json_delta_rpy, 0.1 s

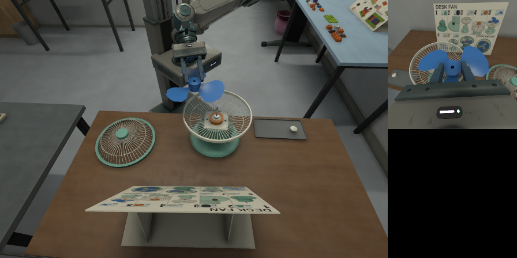R 476 -296 1023, 71 -44 -54, -52 -85 1, 42. Base. Camera 874 -643 1430, -46 39 -79, 68 74 -3

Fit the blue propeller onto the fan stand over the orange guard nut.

{"arm": {"position": {"x": 5.6, "y": 15.0, "z": -4.7}, "rotation": {"roll": -0.1, "pitch": -0.1, "yaw": 0.8}, "grip": 0.29}}
